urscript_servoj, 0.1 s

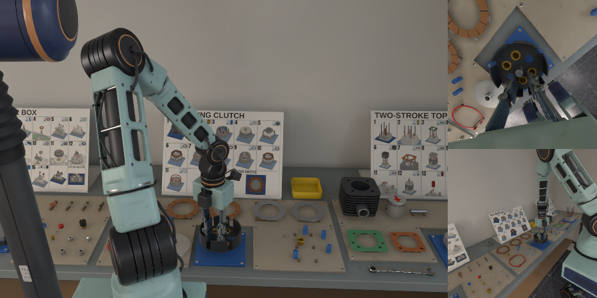R joints -27 30 -49 131 41 35 -24, 373 -96 62, 0 0 -100, -49 -87 0, 27. Torso joints 363. Base. Camera -544 -196 824, 88 7 -47, 7 -100 -2
servoj([-0.4759, 0.5264, -0.8565, 2.2858, 0.7192, 0.6163, -0.4180])
rq_move(205)
set_torso([0.363])
set_base([0.000, 0.000, 0.0000])

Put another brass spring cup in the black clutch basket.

rq_move(186)
